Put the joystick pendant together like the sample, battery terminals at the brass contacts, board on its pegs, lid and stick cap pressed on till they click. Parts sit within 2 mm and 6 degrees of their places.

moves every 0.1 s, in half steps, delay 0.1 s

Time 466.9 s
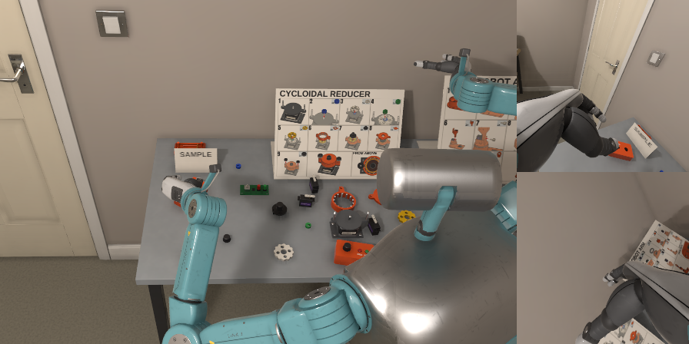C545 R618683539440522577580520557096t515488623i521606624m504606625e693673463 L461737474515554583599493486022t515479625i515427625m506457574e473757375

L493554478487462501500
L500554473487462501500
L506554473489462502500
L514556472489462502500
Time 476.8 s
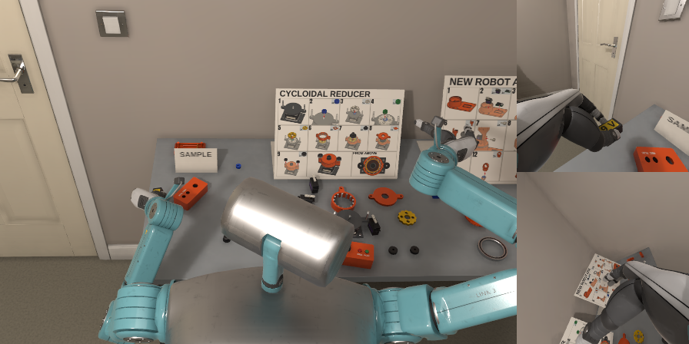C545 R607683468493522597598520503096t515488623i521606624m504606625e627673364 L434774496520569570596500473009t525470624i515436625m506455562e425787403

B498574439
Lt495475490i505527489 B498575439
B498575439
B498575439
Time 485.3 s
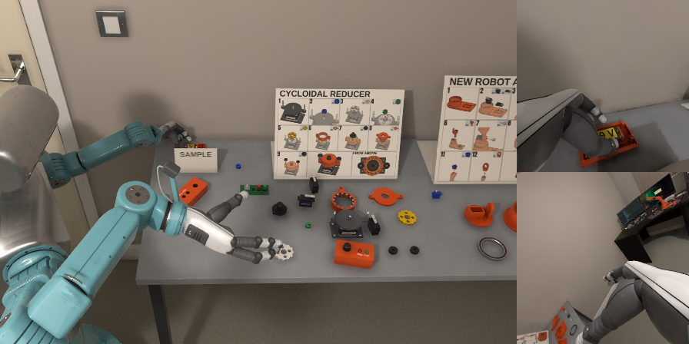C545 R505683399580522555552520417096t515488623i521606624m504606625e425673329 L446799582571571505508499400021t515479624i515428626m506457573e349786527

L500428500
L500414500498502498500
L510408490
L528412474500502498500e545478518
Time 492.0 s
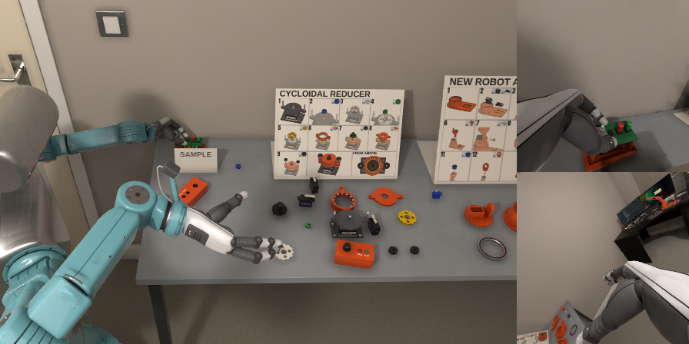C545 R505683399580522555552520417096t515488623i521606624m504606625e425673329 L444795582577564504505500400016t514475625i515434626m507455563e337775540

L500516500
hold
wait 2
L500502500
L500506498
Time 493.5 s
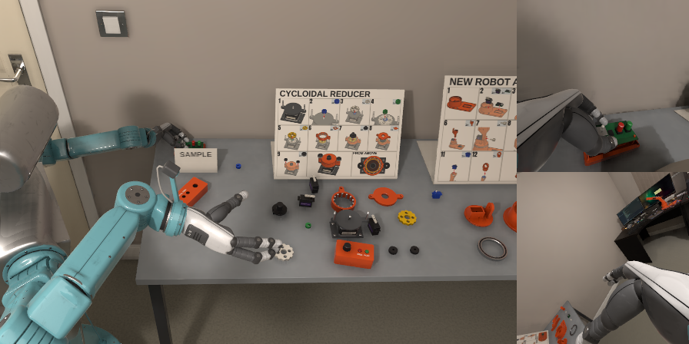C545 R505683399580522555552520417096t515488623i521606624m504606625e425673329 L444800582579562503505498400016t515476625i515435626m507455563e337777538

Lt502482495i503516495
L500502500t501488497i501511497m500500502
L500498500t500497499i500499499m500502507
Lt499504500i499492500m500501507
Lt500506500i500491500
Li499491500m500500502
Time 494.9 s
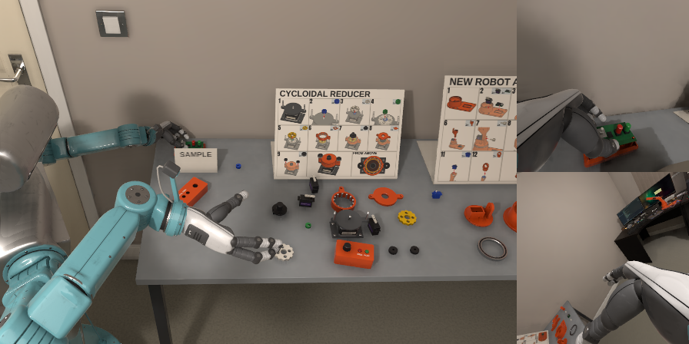C545 R505683399580522555552520417096t515488623i521606624m504606625e425673329 L444797582578562503505498400025t515481625i515425625m507456574e337777539

L504450493502516500500t500514500i500486500
L504450491503528503500
L504444491505536503500
L505440489505538503500
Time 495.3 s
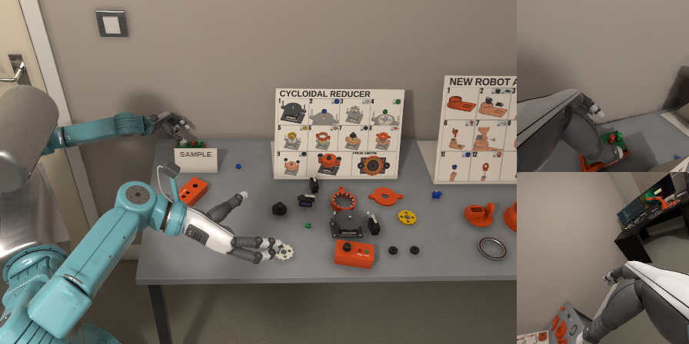C545 R505683399580522555552520417096t515488623i521606624m504606625e425673329 L445787580578563495494500400044t515493625i515412625m507456574e335770545

L505436487505538503500
L505436485506538501500
L505438485506538501500
L507442485505538503500
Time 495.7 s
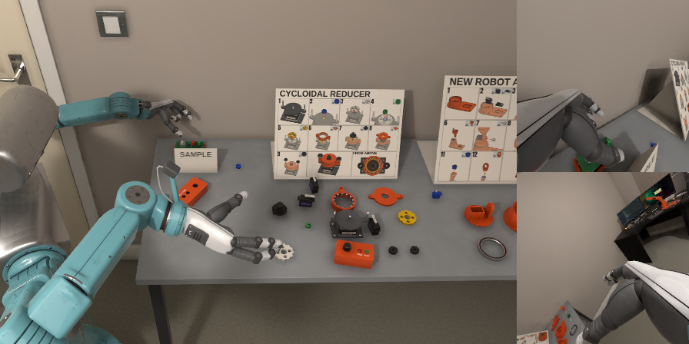C545 R505683399580522555552520417096t515488623i521606624m504606625e425673329 L445774577573565477467504406047t515496625i515411625m507456574e331758553

L508446481505538503500
L509452477505540503500
L510456474505540503500
L513460470505538503500
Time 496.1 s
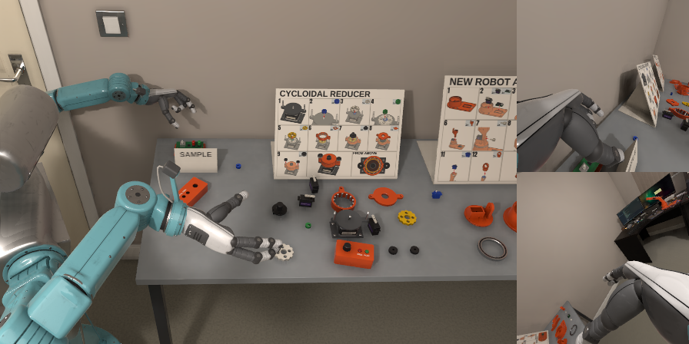C545 R505683399580522555552520417096t515488623i521606624m504606625e425673329 L447763572562568462443507418047t515496625i515411625m507456574e332748557

L515466462505538503500
L516472454505538503500
L518480449505538503500
L519490443505540503500
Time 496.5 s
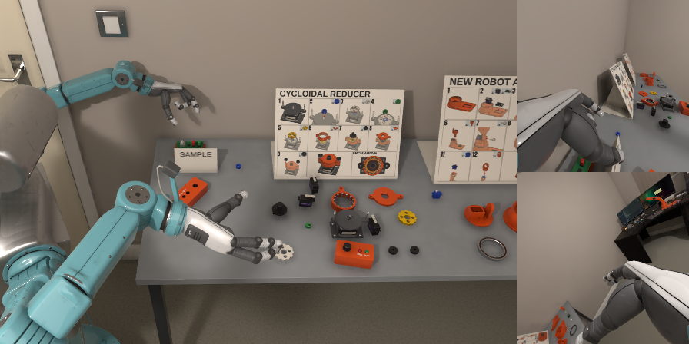C545 R505683399580522555552520417096t515488623i521606624m504606625e425673329 L449756564548571449422508437047t515496625i515411625m507456574e339746559

L519502441505540503500
L519514443506538501500
L518526447505538503500
L517536451505538503500
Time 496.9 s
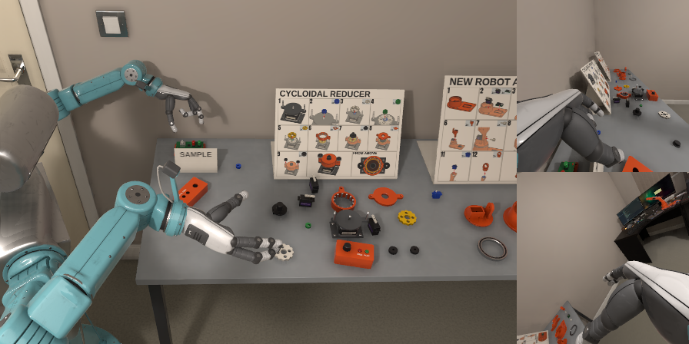C545 R505683399580522555552520417096t515488623i521606624m504606625e425673329 L452756552531574441408509462047t515496625i515411625m507456574e348748558

L517540459505538503500
L513540468505538503500
L512540476505538503500
L509542477507538504500
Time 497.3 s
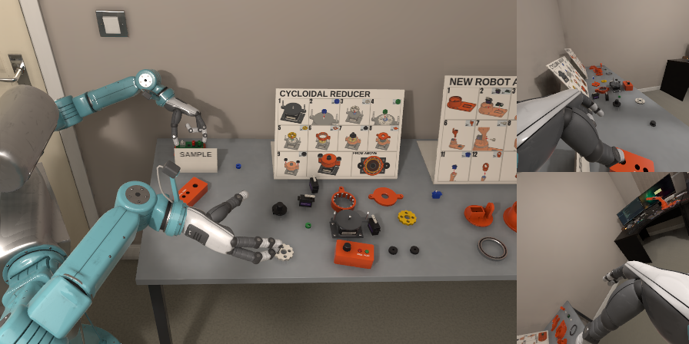C545 R505683399580522555552520417096t515488623i521606624m504606625e425673329 L455764543512577438401507489047t515496625i515411625m507456574e358751555

L509546477508536502500
L509550477505536503500
L509554479505538503500
L511558480507538504500
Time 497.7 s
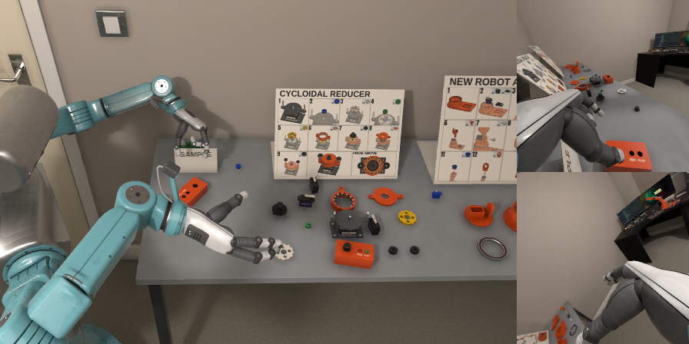C545 R505683399580522555552520417096t515488623i521606624m504606625e425673329 L456773538494580440401505516047t515496625i515411625m507456574e369752551

L509560479507538504500
L509558479507536504500
L508552483506530501500
L507540487504524501500
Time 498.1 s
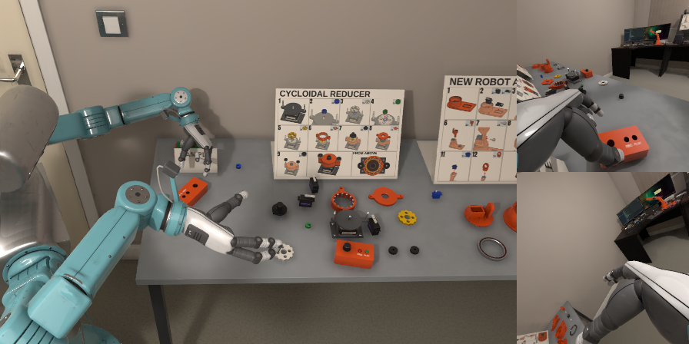C545 R505683399580522555552520417096t515488623i521606624m504606625e425673329 L457786534477582448410502543047t515496625i515411625m507456574e382751545

L504524493504516501500
hold
hold
hold
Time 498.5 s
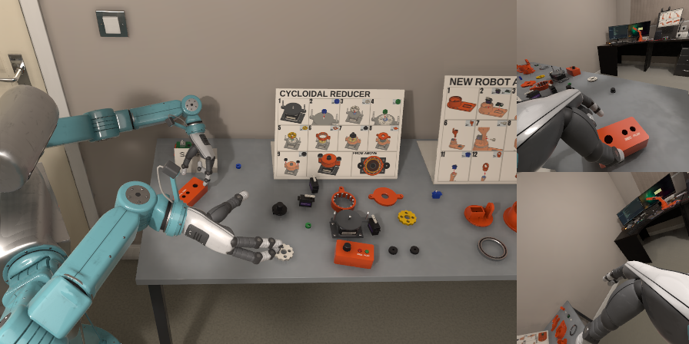C545 R505683399580522555552520417096t515488623i521606624m504606625e425673329 L458791532470583453416500554047t515496625i515411625m507456574e389749541

L495512493
L493524486
L493526486500502500500
L494522490
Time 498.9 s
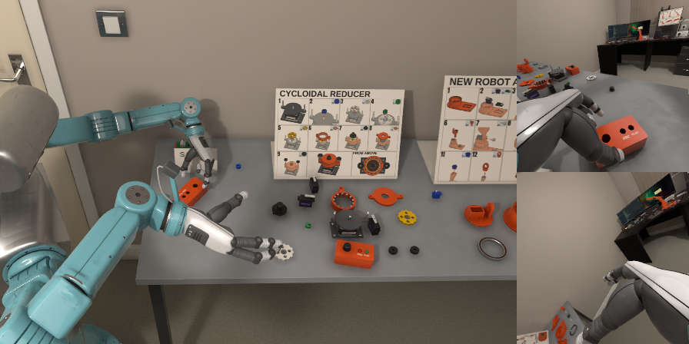C545 R505683399580522555552520417096t515488623i521606624m504606625e425673329 L457794531470583453416500554047t515496625i515411625m507456574e388751541

L495522493
L497522495t500498500i500503500
L499520496t500493500i500508500
L498518498t500489500i500512500
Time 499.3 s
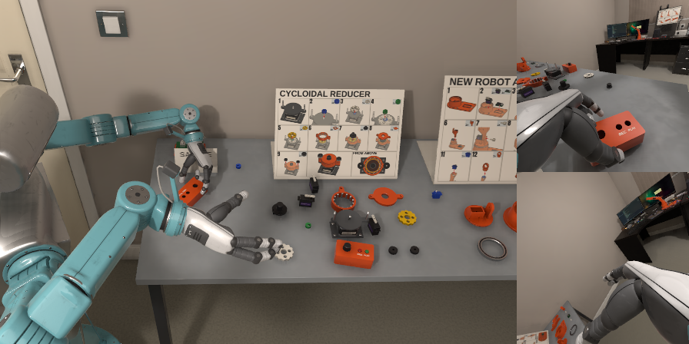C545 R505683399580522555552520417096t515488623i521606624m504606625e425673329 L456799529470583453416500554047t515495625i515411625m507456574e387754540

L498512498t500490500i500512500
L500506500t500490500i500506500
Lt500492499i501510499m500500499
Lt501480497i502521496m500500497
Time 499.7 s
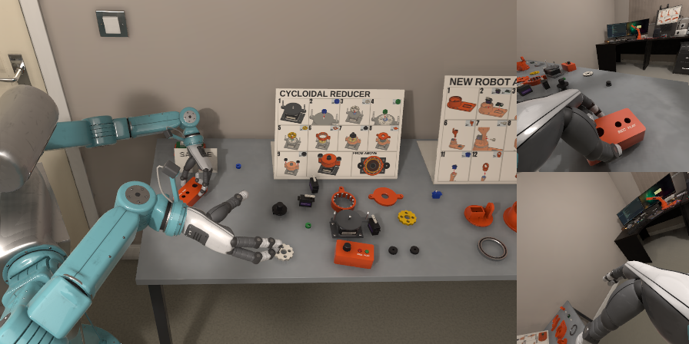C545 R505683399580522555552520417096t515488623i521606624m504606625e425673329 L456801529470583453416500554036t515489625i515420626m507456574e387755539

Lt501471494i503530493
Lm500500497
Lt501468493i503531492m500500497
Lm500500497
Lm500500497
L500490500
L500468502t502469493m500500497
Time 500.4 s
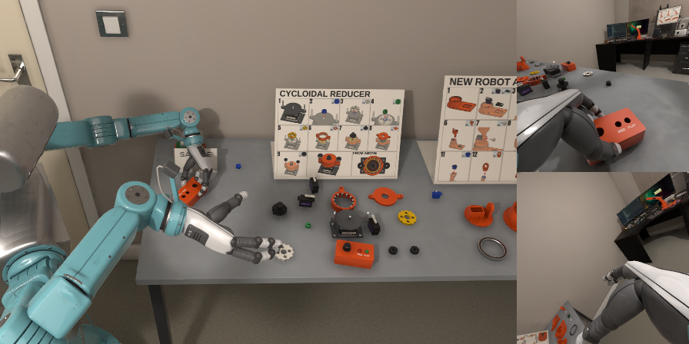C545 R505683399580522555552520417096t515488623i521606624m504606625e425673329 L456801529470583453416500554034t515487625i515421625m507456568e387755539

L499452506500496500500e483486521
L498448510500490500500e475488527
L497450514500480500500t502469493m500500497
L494450517498470500500
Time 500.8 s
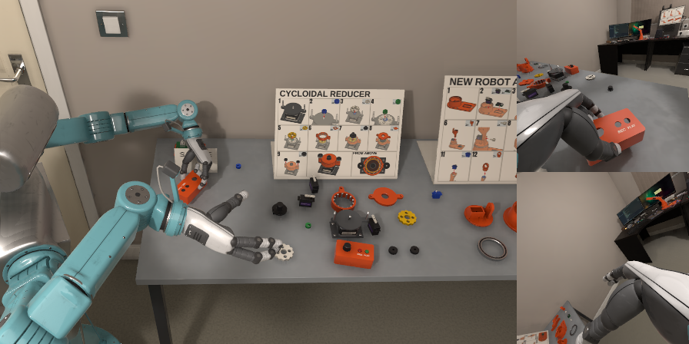C545 R505683399580522555552520417096t515488623i521606624m504606625e425673329 L456793530471583453414500552034t515487625i514421625m507456566e384753543

L491448521498464500500
L491446523498462500500
L493444523500462500500
L492444525500462500500
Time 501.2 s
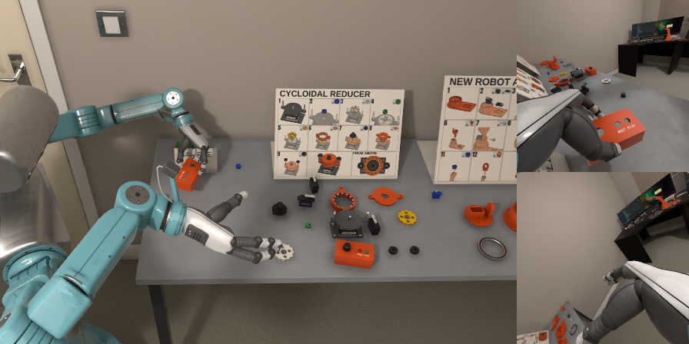C545 R505683399580522555552520417096t515488623i521606624m504606625e425673329 L455782534484583447404500530034t515487625i514421625m507456563e373753550

L492446527500462500500
L490452528498462500500
L488458534498462500500
L489462539498462500500
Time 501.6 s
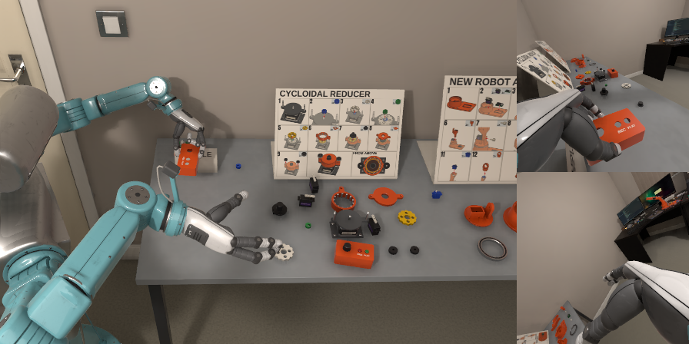C545 R505683399580522555552520417096t515488623i521606624m504606625e425673329 L454771539499583445400500502034t515487625i514421625m507456563e363751554

L489466541500462500500
L488474543500462500500
L488480544500462500500e458480513
L488484546500462500500
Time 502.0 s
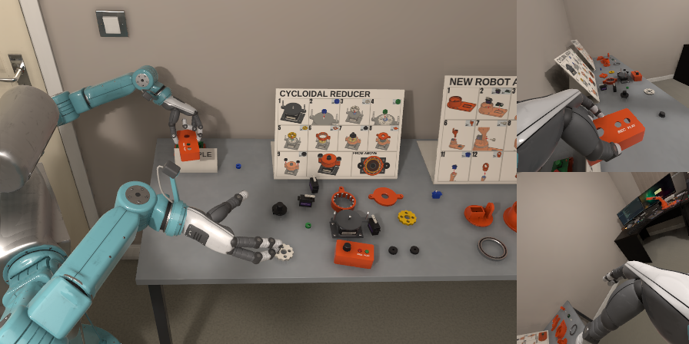C545 R505683399580522555552520417096t515488623i521606624m504606625e425673329 L452764548514583446403500475034t515487625i514421625m507456563e354748558

L487486548500462500500
L486492552500462500500
L486496554500462500500
L484500554500462500500
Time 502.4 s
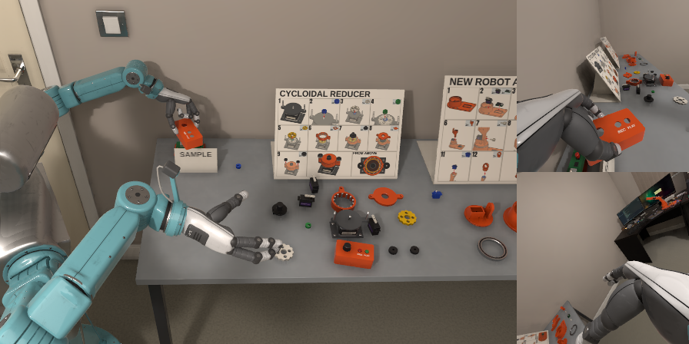C545 R505683399580522555552520417096t515488623i521606624m504606625e425673329 L450761558528583452414500449034t515487625i514421625m507456563e346745559

L484506552500462500500
L487510550502462500500
L490514545502462500500
L489520539500462500500
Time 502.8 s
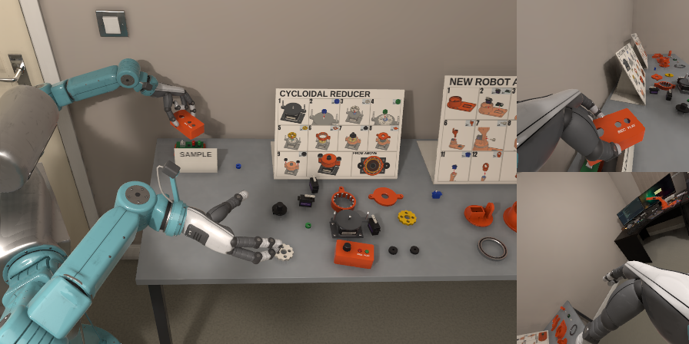C545 R505683399580522555552520417096t515488623i521606624m504606625e425673329 L447762569540583462431500428034t515487625i514421625m507456563e341744560

L491526533500462500500
L492530527500462500500
L495534523500460500500t501469493m500499499
L496540518500460500500
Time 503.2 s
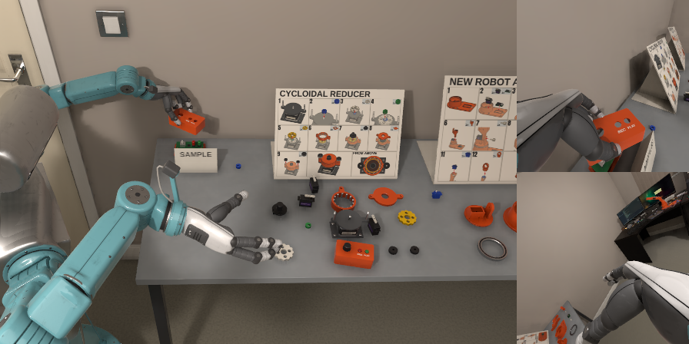C545 R505683399580522555552520417096t515488623i521606624m504606625e425673329 L445767577549583474454500411034t515487625i514421625m507456563e339745559

L495544513500462500500
L496548509500462500500
L497552505502462500500
L500554500502464502500e526532485
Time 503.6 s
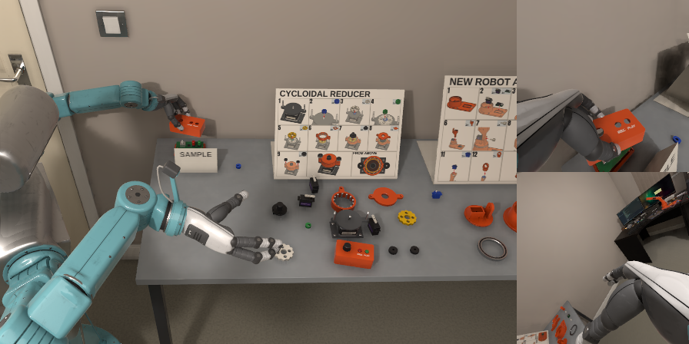C545 R505683399580522555552520417096t515488623i521606624m504606625e425673329 L445776581555583489480500402034t514487624i514421625m507455562e341751557

L500548498500468502500e523528487
L500536498500476500500e519522488
L498524498500484500500
L500510500
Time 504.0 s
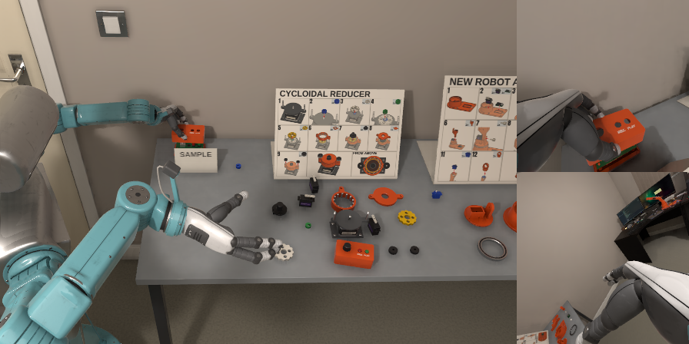C545 R505683399580522555552520417096t515488623i521606624m504606625e425673329 L445786582556583501503500400034t514487624i514421625m507455562e346757554

L500504500
hold
hold
L500512500500502498500
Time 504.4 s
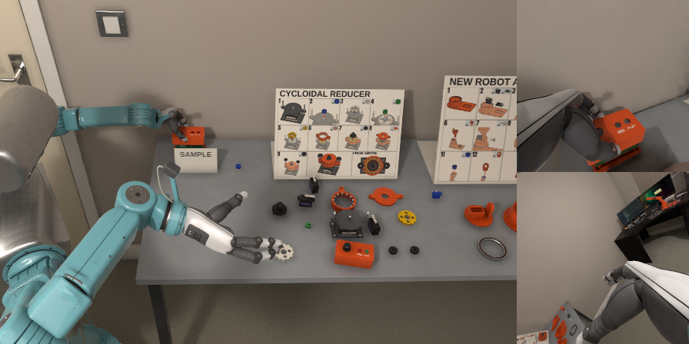C545 R505683399580522555552520417096t515488623i521606624m504606625e425673329 L445787581555583503506500400034t514487624i514421625m507455562e347758554

L500524500
L500532500499500496500
L502530500
L502526500498502498500
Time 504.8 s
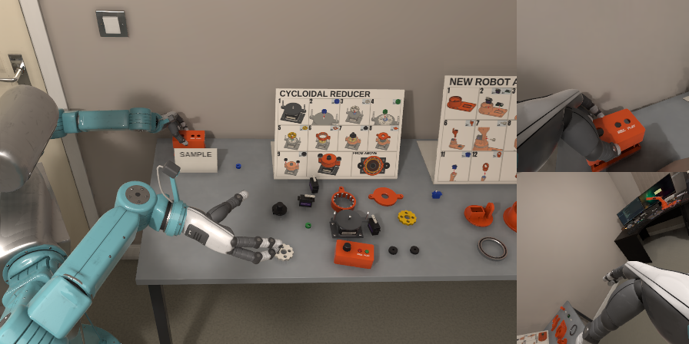C545 R505683399580522555552520417096t515488623i521606624m504606625e425673329 L445792581557582503505500400034t514487624i514421625m507455562e346759553

L500520500498502498500
L500516500
L500512500
L500510498
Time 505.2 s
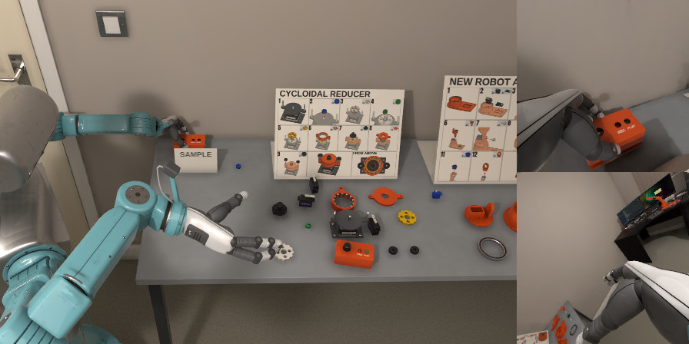C545 R505683399580522555552520417096t515488623i521606624m504606625e425673329 L445796582558581502504499400034t514487624i514421625m507455562e345761552

L500510500
L500510500
L500510500
L500512500
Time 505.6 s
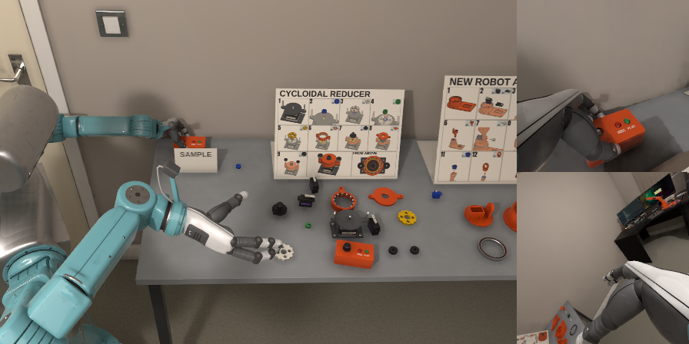C545 R505683399580522555552520417096t515488623i521606624m504606625e425673329 L445798581558581502504499400034t514487624i514421625m507455562e345762551

L498514500
L498518500
L500520500
L500520500
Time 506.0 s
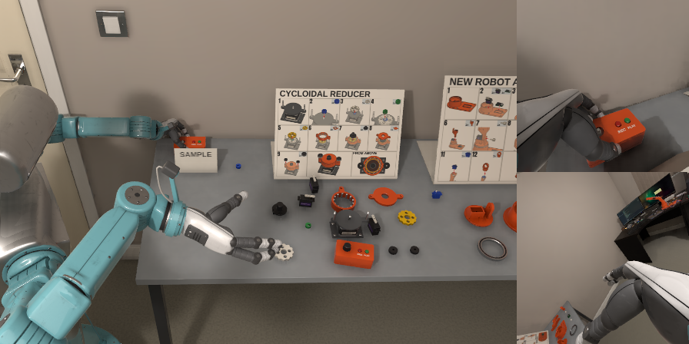C545 R505683399580522555552520417096t515488623i521606624m504606625e425673329 L445799582559581502504499400034t515487624i515421625m507455562e345762551

hold
hold
hold
hold
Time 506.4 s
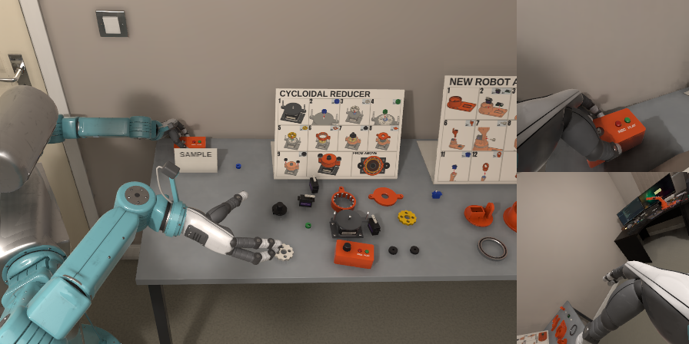C545 R505683399580522555552520417096t515488623i521606624m504606625e425673329 L445799582559581502504499400034t516487624i515421625m507455562e345763551

L498518498
L498522498
L500524498
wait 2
L500518498t501469493
L498510498
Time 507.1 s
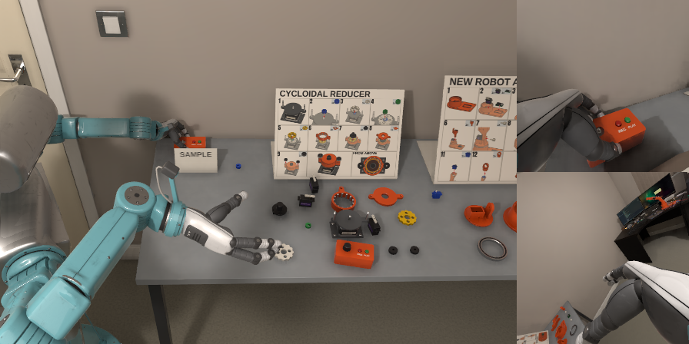C545 R505683399580522555552520417096t515488623i521606624m504606625e425673329 L445799582559580502504500400034t516487624i515421625m507455562e345763551

L500504498
L500498498
L500492498e501492506
L500488500e501490506
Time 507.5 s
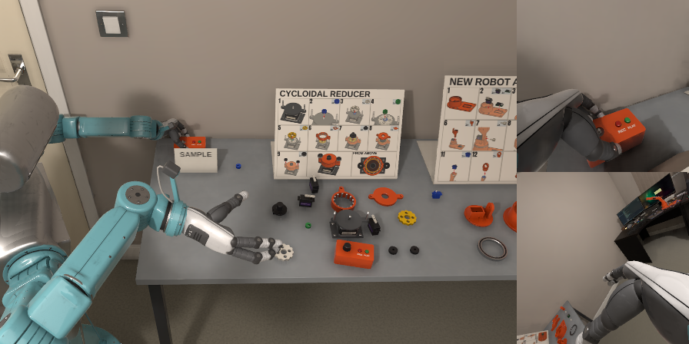C545 R505683399580522555552520417096t515488623i521606624m504606625e425673329 L445799581558581502504499400034t515487624i515421625m507455562e345763551

hold
L500494500
hold
hold
L500504500t501484498i502516498
